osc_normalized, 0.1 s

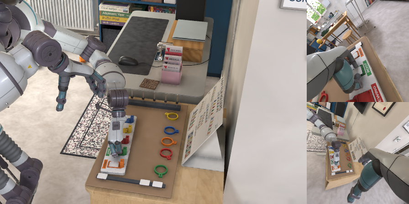R 477 -341 524, 0 0 -100, 72 70 0, 119, tips 21 -14 152, 30 130 154, 6 130 155. L 554 -20 27, 11 4 -99, -4 100 4, 11, tips 24 -35 133, 26 -79 135, 9 -55 81. Camera 739 -1412 1230, -2 84 -55, 100 4 3

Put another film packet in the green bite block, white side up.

[0.000, 0.000, 0.000, 0.000, 0.000, 0.000, -1.00, 0.000, 0.000, 0.000, 0.000, 0.000, 0.000, 0.000, 0.000, 0.000, -0.007, -0.004, -0.005, -0.028, 0.035, 0.000, 1.00, 0.000, 0.000, 0.000, 0.000, 0.000, 0.000, 0.000, 0.000, 0.000]
